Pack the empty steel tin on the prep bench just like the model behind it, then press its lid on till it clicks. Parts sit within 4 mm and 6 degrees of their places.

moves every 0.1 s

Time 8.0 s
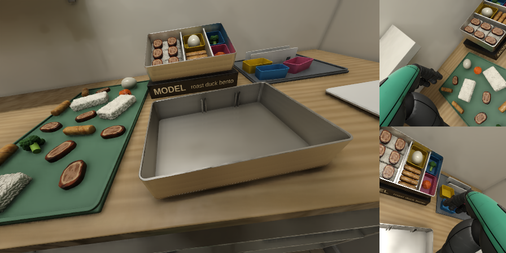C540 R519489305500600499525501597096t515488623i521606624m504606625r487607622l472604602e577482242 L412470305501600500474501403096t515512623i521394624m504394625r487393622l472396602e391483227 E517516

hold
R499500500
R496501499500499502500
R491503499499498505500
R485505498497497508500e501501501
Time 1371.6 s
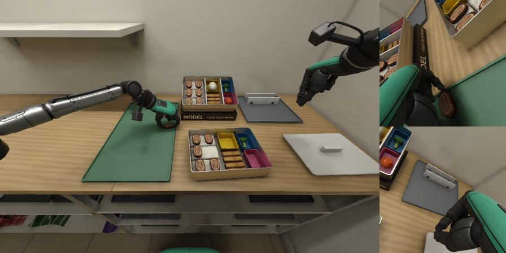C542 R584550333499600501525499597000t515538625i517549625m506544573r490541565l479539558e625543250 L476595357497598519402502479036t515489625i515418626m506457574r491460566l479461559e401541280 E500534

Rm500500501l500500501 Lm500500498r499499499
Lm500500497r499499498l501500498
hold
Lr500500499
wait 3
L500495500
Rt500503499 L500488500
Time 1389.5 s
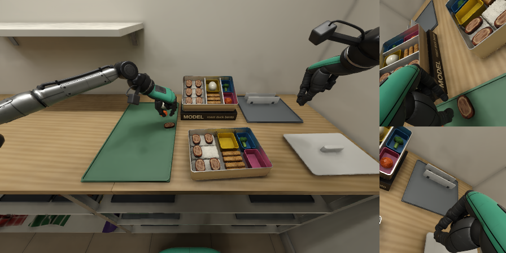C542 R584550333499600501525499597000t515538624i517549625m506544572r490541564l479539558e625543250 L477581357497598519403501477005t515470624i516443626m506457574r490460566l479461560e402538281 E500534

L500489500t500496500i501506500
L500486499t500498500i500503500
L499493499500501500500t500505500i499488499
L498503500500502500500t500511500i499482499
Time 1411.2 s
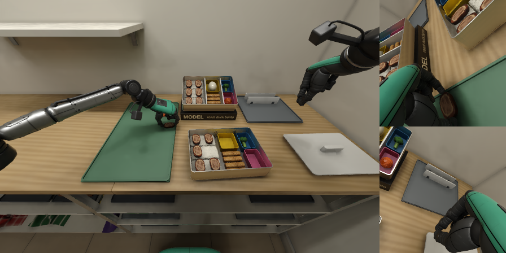C542 R584550333499600501525499597000t515538624i517549625m506544572r490541564l479539558e625543250 L476594357499598519402503480029t515486625i515427625m506457572r490459564l479460557e402546280 E500534

L500478501500499501500t500497500e501487503
L500472501500500502500e501486502
L500471500500500502500i501502500
L501475500t500495500i500503501m500500503r500500502l500501502
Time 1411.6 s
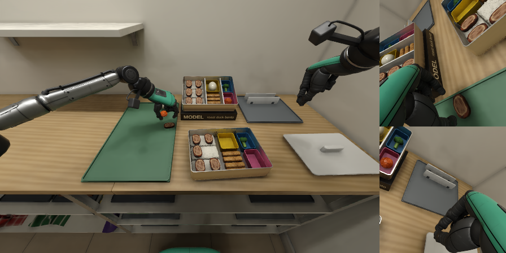C542 R584550333499600501525499597000t515538624i517549625m506544572r490541564l479539558e624543250 L476583357496598519402500479025t515483625i515429625m506457572r490459564l479460557e402540281 E500534

L501485500499499501500t500495500
L501494500t500494500i500504500
L500500500500499500500t500495500i500506500
L500500500t500495500i500506500
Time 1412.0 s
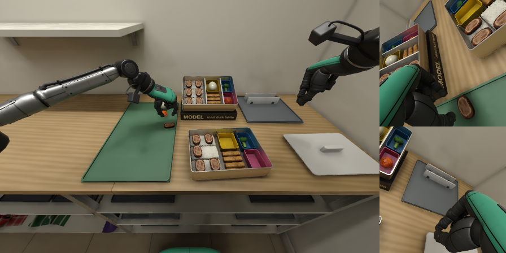C542 R584550333499600501525499597000t515538624i517549625m506544572r490541564l479539558e624543250 L476580357496598519403500478016t515477625i515434626m506457574r491460566l478461559e402539281 E500534

Lt500495500i500505500
Lt499495500i500506500
Lt500494500i501506500
Lt500494500i501506500
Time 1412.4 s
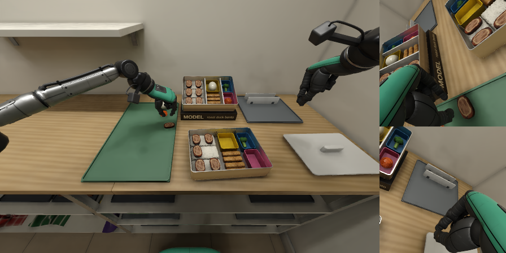C542 R584550333499600501525499597000t515538624i517549625m506544572r490541564l479539558e625543250 L476580357496598519403500478006t515470625i516441626m506457574r491460566l478461559e402539281 E500534

Lt500494500i501507500
Lt500494500i501506500
Lt500499500i499500500
L499497500t500507499i499488499
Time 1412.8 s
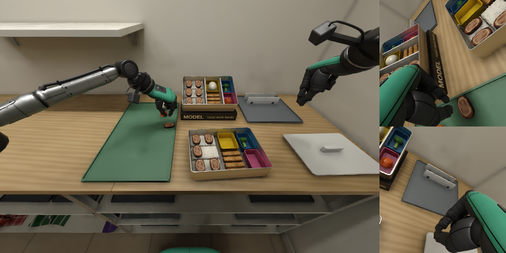C542 R584550333499600501525499597000t515538624i517549625m506544572r490541564l479539558e625543250 L476580357496598519403500478000t515465625i516446626m506457574r491460566l478461559e402539281 E500534

L498494501500500499500t500513500i498480500
Lt500517500i499479500
L499498500t500518500i500481500
Lt500515500i500486500
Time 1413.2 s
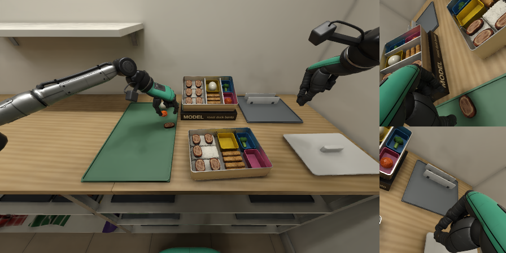C542 R584550333499600501525499597000t515538624i517549625m506544572r490541564l479539558e625543250 L476579357497598519403501478031t515485625i515421626m506457574r491460566l478461559e402539281 E500534

hold
hold
hold
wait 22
L501506500501501499500
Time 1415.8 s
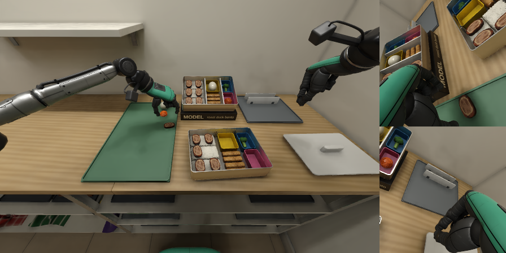C542 R584550333499600501525499597000t515538624i517549625m506544572r490541564l479539558e625543250 L476579357497598519403501478041t515491625i515415626m506457574r491460566l478461559e402539281 E500534

L502514500
L501521500500500499500
L500523500
L500524500
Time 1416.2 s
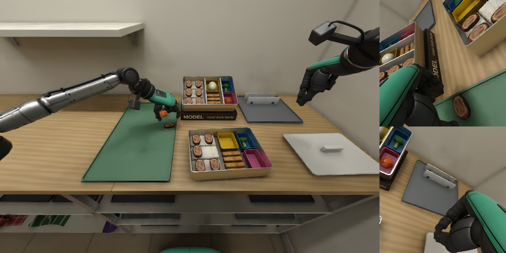C542 R584550333499600501525499597000t515538624i517549625m506544572r490541564l479539558e625543250 L476587357498598519402502478041t515491625i515415626m506457574r491460566l478461559e402542281 E500534

L500523500
L500518500
L500513500
L500506500
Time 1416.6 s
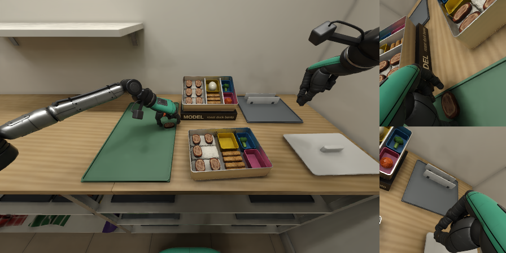C542 R584550333499600501525499597000t515538624i517549625m506544572r490541564l479539558e625543250 L476594358498598519402502478041t515491625i515415626m506457574r491460566l478461559e402546280 E500534

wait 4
Lt500497500
Lt500495500i500501500
Li500501499
hold
Li500503500
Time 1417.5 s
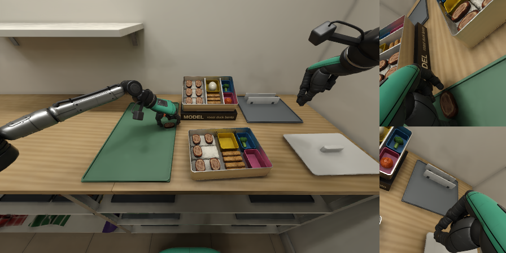C542 R584550333499600501525499597000t515538624i517549625m506544572r490541564l479539558e625543250 L476595358497598519402502478038t514490625i515416625m506457574r491460566l478461559e402546280 E500534

Li500505500
Lt501501500i500505500
Li500505500
Li500505500
Li500501500
Lt500497500i500502500m500500499
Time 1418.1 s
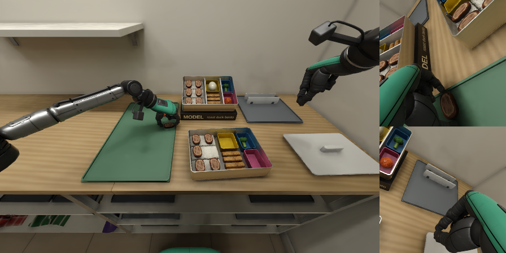C542 R584550333499600501525499597000t515538624i517549625m506544572r490541564l479539558e624543250 L476595358498598519402502478036t514491624i515422625m506457574r491460566l478461559e402546280 E500534

Lm500500498r500500499l500500499
Lr500500498
Lt501497500m500500498l501499498
Li501503500
hold
L500500500i500503500
L500495500
L500488500t500497500e499492501
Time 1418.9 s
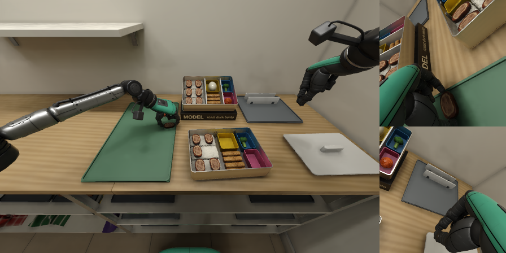C542 R584550333499600501525499597000t515538624i517549625m506544572r490541564l479539558e625543250 L476594358498598519402502478033t515488624i515424626m506457572r491460564l479460557e402546280 E500534

L500478500t500497500i500503500
L500472500500500501500t500497500i500503500
L500476500t500497500i500504500m500500503r499500502l500501502
L500487500t500495500i500506500
